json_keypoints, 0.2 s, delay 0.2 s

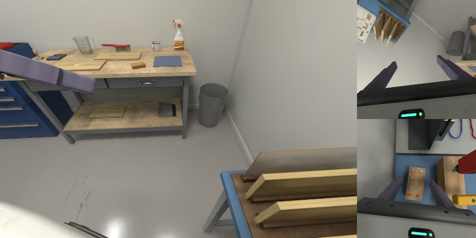R -156 -858 79, -43 -11 -90, -25 97 0, 84. L 322 285 361, 56 -63 -54, 46 77 -44, 128. Base. Camera 149 27 501, 70 24 -68, 33 -94 0
{"right": {"points": [-104.1, -845.0, 186.3, -143.2, -908.4, 78.9, -168.7, -808.1, 78.8]}, "left": {"points": [254.6, 360.5, 425.3, 355.5, 342.0, 328.6, 287.8, 227.3, 393.1]}, "base": [0.0, 0.0, 0.000]}

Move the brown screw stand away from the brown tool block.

{"right": {"points": [-97.8, -843.9, 142.1, -140.9, -908.5, 37.0, -166.6, -808.2, 36.9]}, "left": {"points": [254.3, 360.3, 425.4, 355.2, 341.8, 328.8, 287.5, 227.1, 393.3]}}
